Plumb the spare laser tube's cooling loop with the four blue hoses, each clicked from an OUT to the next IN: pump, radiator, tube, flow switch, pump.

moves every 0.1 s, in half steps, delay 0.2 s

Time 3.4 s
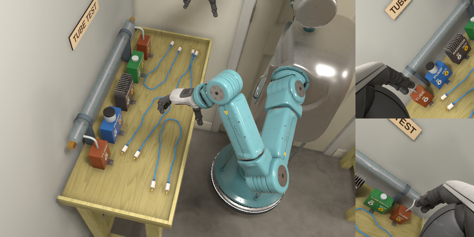C555 R529674496500600500408500540096t515488623i521606624m504606625e590641547 L513687384500600500592500460096t515512623i521394624m504394625e571689338

hold
B501504503
B505514510
B510528519
B514541528
B517549534
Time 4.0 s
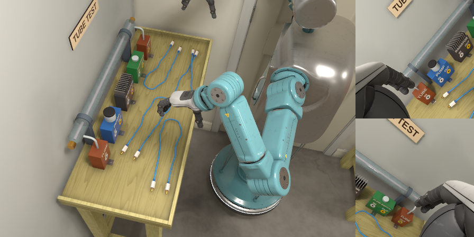C555 R526674491500600500408500538096t515488623i521606624m504606625e587641544 L513686380500600500592500462096t515512623i521394624m504394625e571689335

B518554537
B518554537
B517550535
B514543530
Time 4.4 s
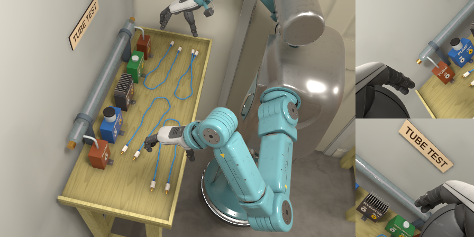C555 R507674461500600500404500528096t515488623i521606624m504606625e565641523 L506687349500600500596500472096t515512623i521394624m504394625e569690313

B511532522
B507519513
hold
hold
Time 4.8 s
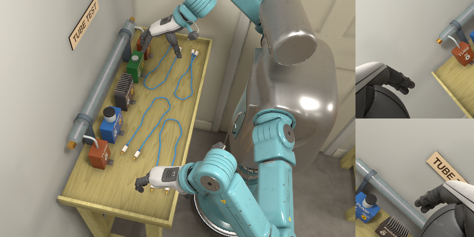C555 R495674436500600500402500520096t515488623i521606624m504606625e545641500 L503687323500600501598500480096t515512623i521394624m504394625e569690292

hold
hold
hold
hold
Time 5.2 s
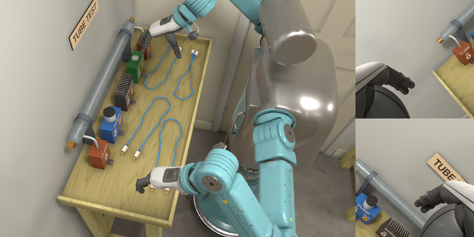C555 R496674436500600500402500520096t515488623i521606624m504606625e544641499 L503687324500600500598500480096t515512623i521394624m504394625e569689291

hold
hold
hold
hold
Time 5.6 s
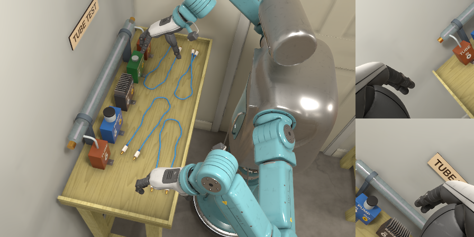C555 R495674436500600500402500520096t515488623i521606624m504606625e544641499 L503687324500600500598500480096t515512623i521394624m504394625e569689291

L500502498
L498508492500498500500
L496516484502496500500
L493524478502494500500
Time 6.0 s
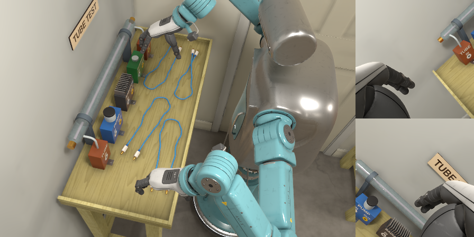C555 R495674436500600500402500520096t515488623i521606624m504606625e544641499 L503687323500600500598500480096t515512623i521394624m504394625e569690291

L491534474502492498500e510526502
L491544470502492498500e514536502
L489554466504492498500e516540504
L489564464504492498500e520546505
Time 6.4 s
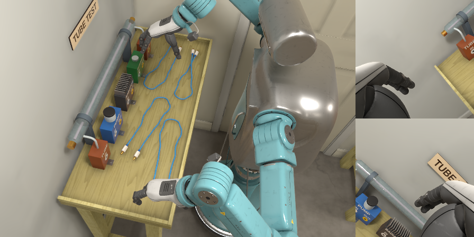C555 R495674436500600500402500520096t515488623i521606624m504606625e544641499 L501693319501600502599500485096t515512623i521394624m504394625e572693291

L487574468506492498500e516554510
L485586474506494498500e514560514
L483598482506496498500e513570520
L480606495508496498500e509574526
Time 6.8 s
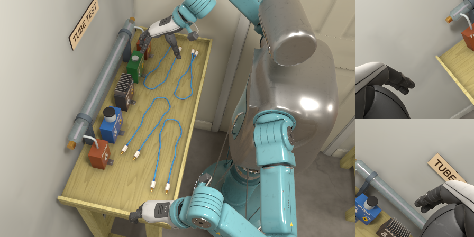C555 R495674436500600500402500520096t515488623i521606624m504606625e544641499 L499708312502600506600498491096t515512623i521394624m504394625e575703292

L474612513510498500500e501580534
L467614535512502502500e493588542
L460610561512506506500e484592553
L451602588512512508500e476590563
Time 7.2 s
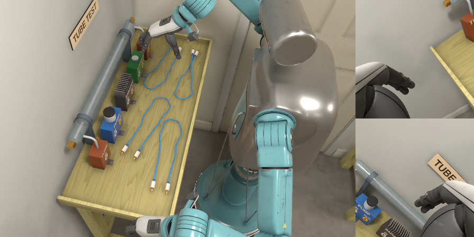C555 R495674436500600500402500520096t515488623i521606624m504606625e544641499 L494731312503599512600498492096t515512623i521394624m504394625e577718297

L445590616512516512500e466584573
L442576640512520514500e458578579
L441556660511524518500e451570586
L443538670503528520500e445558590
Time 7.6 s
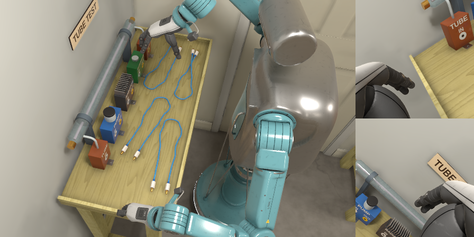C555 R495674436500600500402500520096t515488623i521606624m504606625e544641499 L483752333499598521598505483096t515512623i521394624m504394625e571737310

L451526664491532518500e441544592
L460522645477532519500e441530588
L468518623463532519500e444520582
L473512603452530517500e446510574
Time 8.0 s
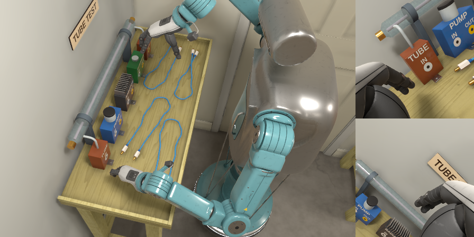C555 R495674436500600500402500520096t515488623i521606624m504606625e544641499 L471760368492598520591516462096t515512623i521394624m504394625e559750329

L477498587451528519500e450502568
L480486577455524521500e458498561
L484476569459520521500e462496557
L486470560463518519500e466492551
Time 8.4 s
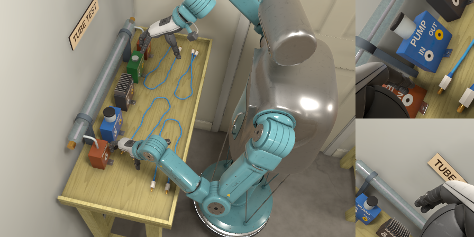C555 R495674436500600500402500520096t515488623i521606624m504606625e544641499 L465761389479597489578510439096t515512623i521394624m504394625e547752345

L489468550467516519500e471492543
L493470542472512517500e477492535
L495474534480508513500e483492527
L497480528488508508500i500495498e489494520
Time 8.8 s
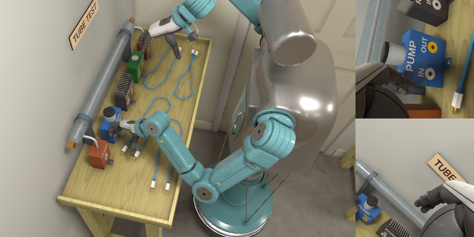C555 R495674436500600500402500520096t515488623i521606624m504606625e544641499 L461755399463587467569502428096t515512623i521397625m503395626e540751356

L497488520492506506500i499492497m503494499
L498496512i499490496
L496498502i499488496m501499500
Li498489497m500501500
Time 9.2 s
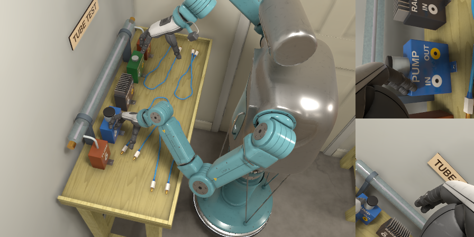C555 R495674436500600500402500520096t515488623i521606624m504606625e544641499 L461751404456581461566499425096t515512623i522402626m504393625e537749361

Li498489497
Li499496499
Li499495499m499505500
Li498494498m499528496
Li498492498m500554477
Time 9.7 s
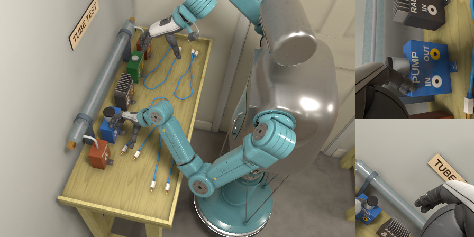C555 R495674436500600500402500520096t515488623i521606624m504606625e544641499 L461751404456581461566499425096t515512623i522402626m505394625e537749361

Li494492497m502554460
Lm503533455
Lm502512470
Li495490497m500501488
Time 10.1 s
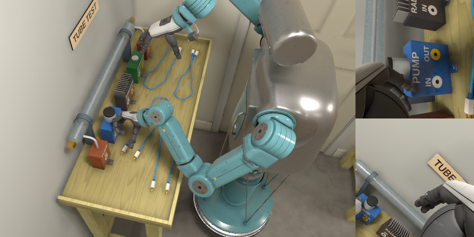C555 R495674436500600500402500520096t515488623i521606624m504606625e544641499 L461751404456581461565499424074t515512623i521402627m504445605e537749361

Li495489496m500501496
Li494487495
Lt500498501i494495498
L492500496t500493502i496504499
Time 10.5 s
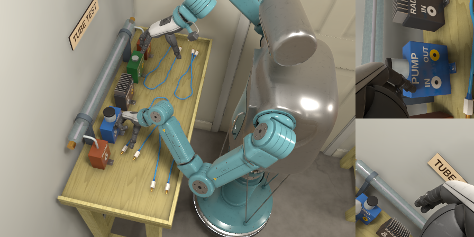C555 R495674436500600500402500520096t515488623i521606624m504606625e544641499 L461751405457581461565499424068t515512623i519402627m506456576e537749361

L492502496t500489501i497509497
L494506496t500488501i498508496
L498508498t500490499i500509490
L500508498t500491494i501511483
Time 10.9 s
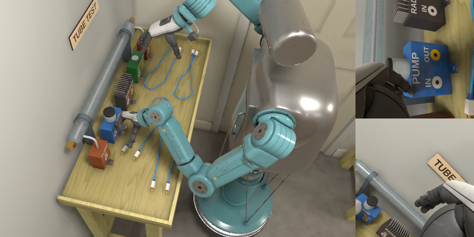C555 R495674436500600500402500520096t515488623i521606624m504606625e544641499 L461751405456581461565499424059t515506625i516407626m506457574e537749361

L500510498t500490488i501511486
L500514498t501489483i501510491
L500514500t501490487i501510498
L500514500502500500500t501489492i501505499
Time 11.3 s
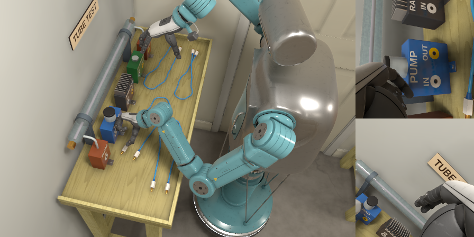C555 R495674436500600500402500520096t515488623i521606624m504606625e544641499 L460753404456581461566500425038t516492620i516422610m506457574e538750361

L500516500t500489497i500504500
L498518500t499498499i500504499m500500499
L498518500500498500500t500503500i500501500m501500500
L500518500t501500500i500501500m500499500
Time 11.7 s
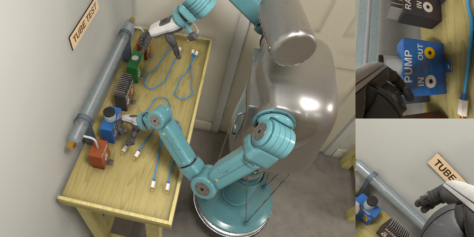C555 R495674436500600500402500520096t515488623i521606624m504606625e544641499 L460756404456582462566500425020t517479607i517430607m506457574e540751360

L500516500m500500501
L500516500t500496500
L498516500i500503499m500500499
L498516500t500493498i501507498m500500497
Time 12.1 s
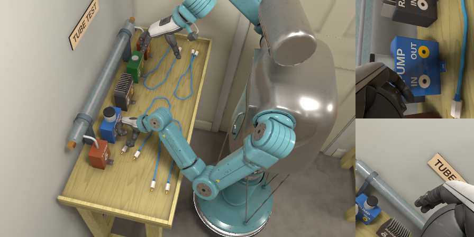C555 R495674436500600500402500520096t515488623i521606624m504606625e544641499 L460759404457582462567500426020t517479607i517432607m506456574e541752360

L500516500t500499499i500501500m500500499
L500512500502500502500t500499500i499497501m500500501
L500510500
L500508500
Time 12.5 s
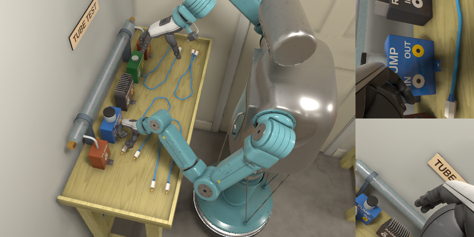C555 R495674436500600500402500520096t515488623i521606624m504606625e544641499 L460763404457582462567500426012t517473605i518436606m506457572e542752359

L500508500
L500506500
L500504500
L500504500
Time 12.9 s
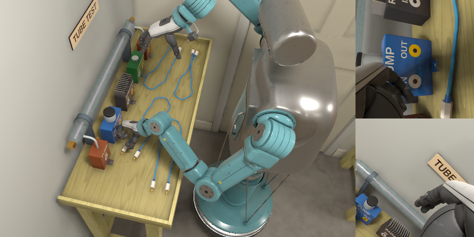C555 R495674436500600500402500520096t515488623i521606624m504606625e544641499 L460765404456581462567502426015t517474606i517432608m506456574e544753359

hold
hold
hold
L498514498500498498500t500501500i500499500
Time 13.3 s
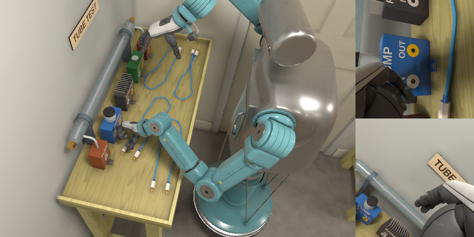C555 R495674436500600500402500520096t515488623i521606624m504606625e544641499 L460766404456581462567502426015t517474606i517432608m506456574e544753359

L496528496498496498500
L494540494498494500500
L494546494498492500500
L496540496
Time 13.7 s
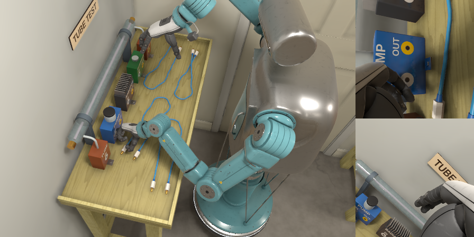C555 R495674436500600500402500520096t515488623i521606624m504606625e544641499 L459770403457582461568500427016t517475606i517431608m506456574e544753359

L498528498t500497500i500503500
L500518498t501495500i501505500
L500510500
L500506500i501505500
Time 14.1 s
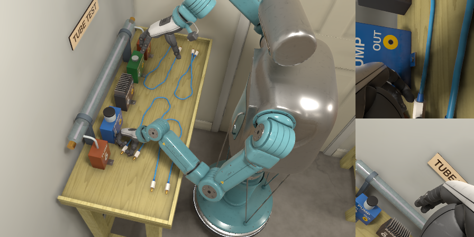C555 R495674436500600500402500520096t515488623i521606624m504606625e544641499 L458777403459581459570500429014t517474606i517432608m506456574e547755359

L500504500i500505500
Lt500499500i500505500
Lt500498500i500505500
Lt500497500i500500501
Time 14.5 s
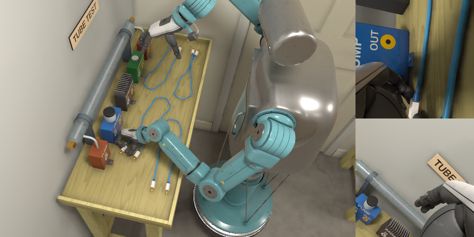C555 R495674436500600500402500520096t515488623i521606624m504606625e544641499 L458778403458581459570500429008t518470606i518438608m506456574e547755359

Lt500498499i500502499
Lt501493496i502507496m500500497
L500498498t502488494i503513493
L502488500500502498500t502487494m500500497
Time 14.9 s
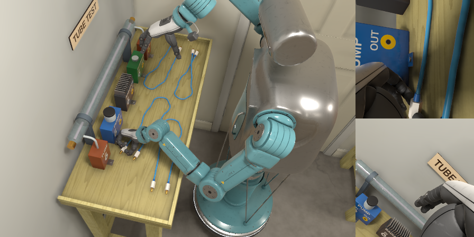C555 R495674436500600500402500520096t515488623i521606624m504606625e544641499 L458778403459581459570500429006t517469606i518439608m506456574e547755359

L506472504500508500500m500500497
L514462512500518500500t501492497i500506498m500500497
L527454523502534498500t501495498i499504499m500500497
L537454533502548498500i499505499m500500497
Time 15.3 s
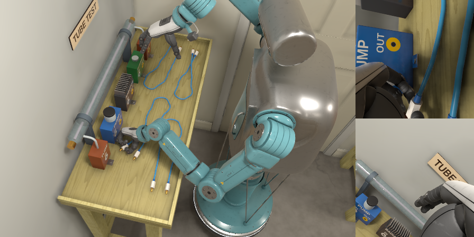C555 R495674436500600500402500520096t515488623i521606624m504606625e544641499 L459775403458582460569500427002t518466605i520442606m506456571e546754359

L541466545502560498500t501494497i500506498m500500497
L540480555502568496500t501492496i501508496m500500497
L528490559502572496500t501491495i502510495m500500497
L514500558500572496500t501489494i502511494
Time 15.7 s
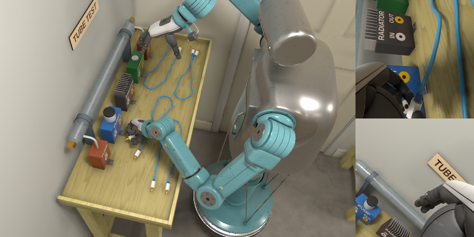C555 R495674436500600500402500520096t515488623i521606624m504606625e544641499 L467766412447582480536500407002t519466606i519441607m506456566e544752351

L494510552500568496500t501488493i502511494m500499498
L477518547502562496500t501487493i502512493e449468520
L469520537502546496500t501485493i502514493m500499499
L471520527502530498500
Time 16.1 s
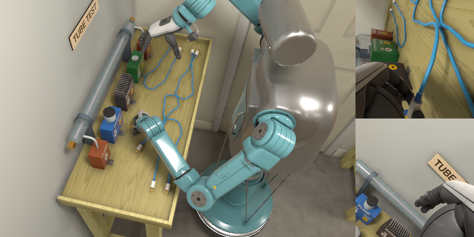C555 R495674436500600500402500520096t515488623i521606624m504606625e544641499 L468767425446584507486499401002t519466606i519442607m506456563e535745347

L478514515500516500500
L486508506500506500500t501489495i499510495
Lt501494497i498506497m500500499
Lt502494497
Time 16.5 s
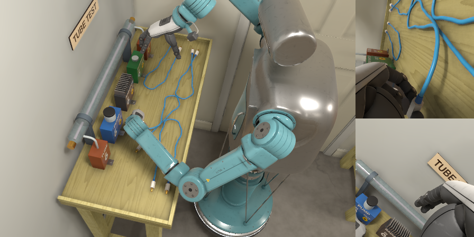C555 R495674436500600500402500520096t515488623i521606624m504606625e544641499 L463771430449584518466500406002t517466606i521443608m506455563e528741353

hold
hold
hold
hold
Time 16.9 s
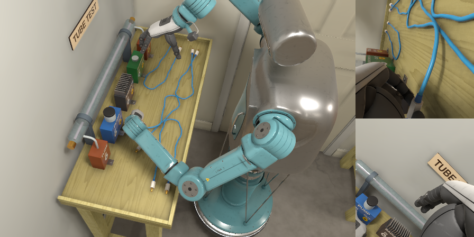C555 R495674436500600500402500520096t515488623i521606624m504606625e544641499 L462771430450584518466500406003t518466606i518442608m506455562e528741354

hold
L494502502500496500500
L488506502500494502500
L486504504
L486502504500498500500
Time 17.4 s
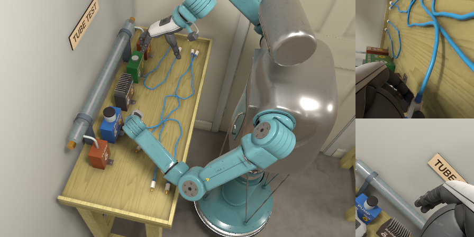C555 R495674436500600500402500520096t515488623i521606624m504606625e544641499 L461771430449584517468500405003t518466606i518442608m506455562e528741354

L486500502
L488498502
L488494502
L486490502t500492496i501507496m500500501
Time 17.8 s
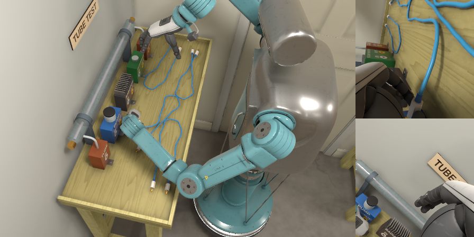C555 R495674436500600500402500520096t515488623i521606624m504606625e544641499 L459772431449584516470500405003t519466606i518442608m506455562e527740356

L484492502500502500500t500493497i501507497
L482496501t500492496i501508496
L486498500t500490495i502509495
Lt500489495i502511494
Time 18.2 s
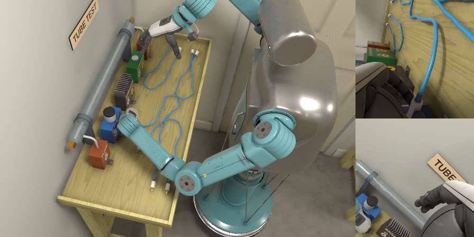C555 R495674436500600500402500520096t515488623i521606624m504606625e544641499 L456770432449584517469500405003t519466606i518442608m506455563e525739357

Lt500488494i503512493
Lt500487493i503513492
Lt500489495i501511494
L500500500t499496499i497505498
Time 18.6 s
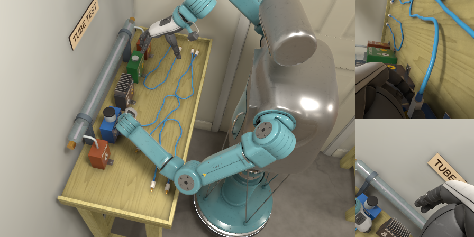C555 R495674436500600500402500520096t515488623i521606624m504606625e544641499 L455770432449584517469500405002t520466605i523442608m506455563e524738358

L500500500t499501500i499500500
L502502500t500502500i499499500
L502502500t500503501i499498500
Lt500503501i499498499
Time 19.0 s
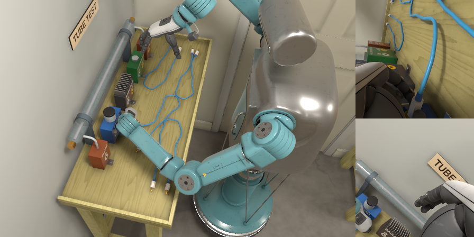C555 R495674436500600500402500520096t515488623i521606624m504606625e544641499 L456770432449584517469500405003t520467606i519441608m506455563e524738358

L504500498t499506501i499493499m500500502
L516500496500494502500t498505501m500501506
L528500493502486506500t498502500i499496500m500502507
L532500493502484506500m500501507
L528500493502486506500m500500506
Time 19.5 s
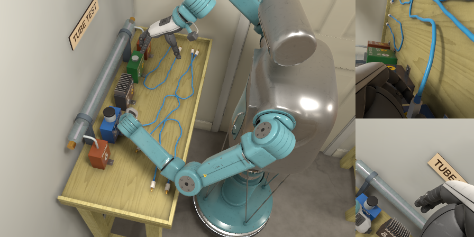C555 R495674436500600500402500520096t515488623i521606624m504606625e544641499 L457770431448584516470500405012t519472607i518435607m506456565e525739356

L516500498500492504500
L506500500500496502500
Lm500500501
hold
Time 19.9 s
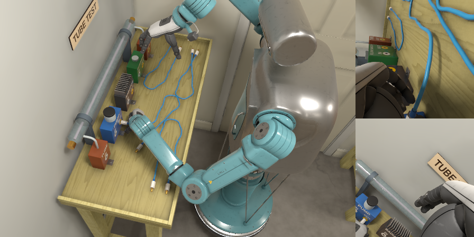C555 R495674436500600500402500520096t515488623i521606624m504606625e544641499 L462770430443581512480500402012t518472607i517434608m506457573e531744352

Lt500497500i500503500
Lt500495500i501505500
L502500500500502498500
Li501505500
Li500505500
